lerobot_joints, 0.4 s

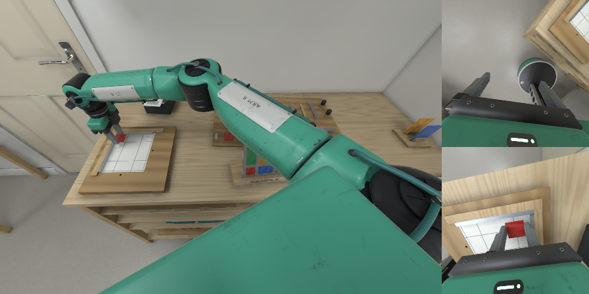R joints 90 -9 -102 46 -82 81 -9, 698 116 55, 0 0 -100, 90 -45 0, 39. L joints 125 83 -98 127 110 -108 47, 384 402 274, 0 0 -100, 0 -100 0, 110. Torso joints 584. Base. Head -28 52. Camera 122 -32 548, 54 -29 -79, -47 -88 0
{"right_j1.pos": 89.9, "right_j2.pos": -8.6, "right_j3.pos": -102.1, "right_j4.pos": 46.2, "right_j5.pos": -82.0, "right_j6.pos": 81.0, "right_j7.pos": -9.3, "right_grip.pos": 35, "left_j1.pos": 125.2, "left_j2.pos": 82.7, "left_j3.pos": -98.4, "left_j4.pos": 127.2, "left_j5.pos": 110.1, "left_j6.pos": -108.1, "left_j7.pos": 47.4, "left_grip.pos": 100, "t1.pos": 584.4, "forward.pos": 0.0, "left.pos": 0.0, "turn_left.pos": 0.0, "pan.pos": -28.0, "tilt.pos": 51.8}

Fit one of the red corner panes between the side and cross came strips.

{"right_j1.pos": 88.7, "right_j2.pos": -8.6, "right_j3.pos": -102.2, "right_j4.pos": 45.7, "right_j5.pos": -82.2, "right_j6.pos": 80.0, "right_j7.pos": -9.8, "right_grip.pos": 26, "left_j1.pos": 125.2, "left_j2.pos": 82.7, "left_j3.pos": -98.4, "left_j4.pos": 127.2, "left_j5.pos": 110.1, "left_j6.pos": -108.1, "left_j7.pos": 47.4, "left_grip.pos": 100, "t1.pos": 584.4, "forward.pos": 0.0, "left.pos": 0.0, "turn_left.pos": 0.0, "pan.pos": -28.0, "tilt.pos": 51.8}
